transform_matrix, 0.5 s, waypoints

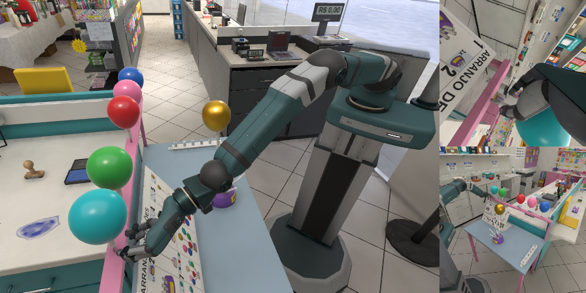R 847 -329 201, 44 -79 -43, 87 49 0, 16, tips 15 25 125, 16 68 126, 6 43 74. Base. Camera 978 -18 673, -67 -43 -60, -55 83 3
matrix: -0.209 0.871 0.444 0.847 0.371 0.491 -0.788 -0.329 -0.905 0.000 -0.426 0.201; gripper: 0.016; thumb: 0.015 0.025 0.125; index: 0.016 0.068 0.126; middle: 0.006 0.043 0.074
base: 0.000 0.000 0.000

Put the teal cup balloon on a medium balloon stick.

matrix: -0.202 0.881 0.427 0.860 0.373 0.472 -0.799 -0.355 -0.906 -0.002 -0.424 0.202; gripper: 0.015; thumb: 0.015 0.026 0.125; index: 0.015 0.068 0.126
